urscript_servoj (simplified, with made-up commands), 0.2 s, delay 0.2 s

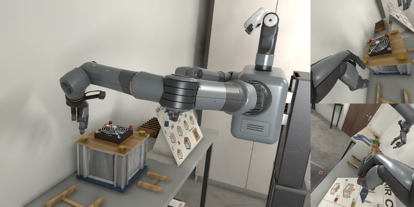R joints 29 71 -28 140 92 -66 -18, 404 -102 230, -1 0 -100, 12 99 0, 5, tips 17 35 123, 24 55 124, 6 58 125, -14 43 57. L joints 78 78 -74 81 126 -62 -47, 640 318 282, 0 0 -100, -50 87 0, 19, tips 17 -21 124, 26 -71 126, 6 -44 75, -13 -41 66. Torso joints 747. Base. Camera 61 1182 697, 32 -90 -29, -94 -35 6
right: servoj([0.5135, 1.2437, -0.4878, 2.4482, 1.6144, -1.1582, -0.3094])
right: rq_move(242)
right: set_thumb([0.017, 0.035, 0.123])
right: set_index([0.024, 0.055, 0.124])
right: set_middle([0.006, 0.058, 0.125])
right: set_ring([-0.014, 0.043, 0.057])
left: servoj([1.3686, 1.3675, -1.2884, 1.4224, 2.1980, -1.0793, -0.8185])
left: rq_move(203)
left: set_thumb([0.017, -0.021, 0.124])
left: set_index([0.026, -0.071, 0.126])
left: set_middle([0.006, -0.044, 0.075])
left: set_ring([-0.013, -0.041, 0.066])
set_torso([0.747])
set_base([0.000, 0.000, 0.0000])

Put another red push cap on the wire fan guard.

right: servoj([0.8036, 0.9273, -0.7479, 2.2573, 1.3901, -1.2236, -0.1019])
right: rq_move(255)
right: set_thumb([0.019, 0.053, 0.117])
right: set_index([0.023, 0.048, 0.121])
right: set_middle([0.006, 0.047, 0.119])
right: set_ring([-0.013, 0.043, 0.057])
left: servoj([1.3673, 1.3657, -1.2876, 1.4174, 2.2005, -1.0813, -0.8221])
left: set_middle([0.006, -0.044, 0.074])
left: set_ring([-0.013, -0.041, 0.067])
set_base([0.000, 0.000, 0.0007])
